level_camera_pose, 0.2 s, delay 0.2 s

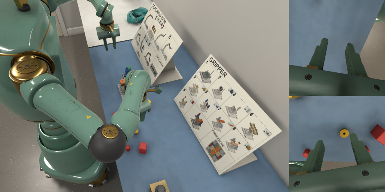R -24 736 507, -1 100 0, 53 1 -85, 48. L -182 689 918, 0 100 1, -95 0 -31, 33. Base. Camera 847, 0 77 64, 100 0 0
R494684377499600500553501415048 L454672479500600501405500469033 B500500500

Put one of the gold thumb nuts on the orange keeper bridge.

R495695372499600500555500417048 L454672480
